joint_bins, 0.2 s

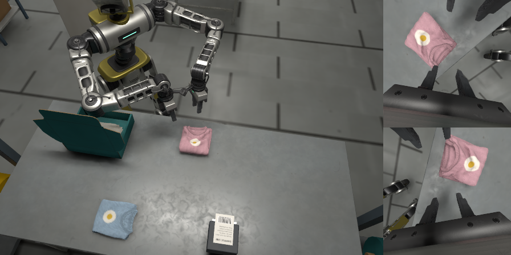R joints 79 23 -82 99 71 -89 3, 461 -38 145, 19 5 -98, 94 -31 16, 44. L joints 84 30 -87 90 83 -79 -46, 502 83 145, 12 -14 -98, -95 28 -15, 44. Torso joints 427. Base. Camera 1091 -450 1207, -41 35 -84, 65 76 0

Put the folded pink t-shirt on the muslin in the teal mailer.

125 117 128 112 126 127 143 106 125 122 129 105 135 129 90 106 128 128 128 128
